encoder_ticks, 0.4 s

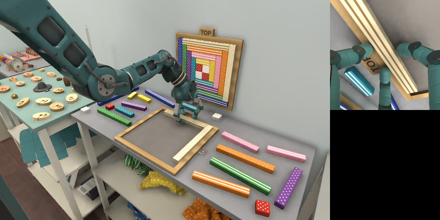R joints -30 24 68 -38 -69 -110, 539 189 26, 10 4 -99, -85 53 -7, 42, tips 0 -30 152, 26 15 152, -24 14 152. Torso joints 738. Base. Camera 216 -421 472, 31 80 -52, 93 -38 -3
1706,2322,2826,1612,1260,796,42,0,-30,152,26,15,152,-24,14,152,738,0,0,2048

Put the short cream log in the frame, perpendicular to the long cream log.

1705,2321,2832,1613,1255,792,45,0,-29,153,25,15,153,-29,16,153,738,0,0,2048
